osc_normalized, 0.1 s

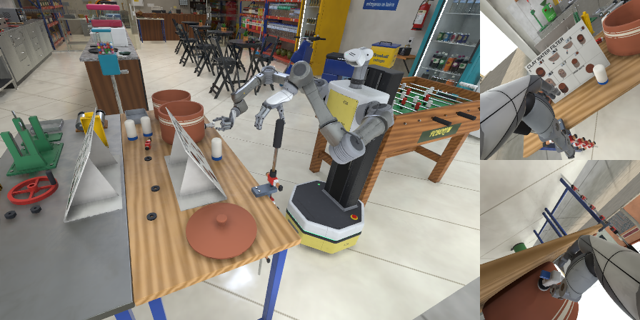R 746 -337 848, 100 2 2, -1 89 -46, 26, tips 14 21 134, 16 80 135, 7 47 80, -11 43 71. L 657 150 1055, 0 0 -100, -100 0 0, 104, tips 9 10 133, 25 -112 135, 6 -113 135, -11 -113 131. Base. Camera 1157 977 1481, -34 -77 -54, -92 38 4

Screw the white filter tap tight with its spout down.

[0.026, -0.002, 0.003, -0.113, 0.000, -0.001, 0.50, 0.000, 0.000, 0.000, 0.000, 0.000, 0.000, 0.000, 0.000, 0.000, 0.000, 0.000, 0.000, 0.000, 0.000, 0.000, 0.000, 0.000, 0.000, -1.00, 0.000, 0.000, 0.000, 0.000, 0.000, 0.000, 0.000, 0.000, 0.000, 0.000, 0.000, 0.000, 0.000, 0.000, 0.000]
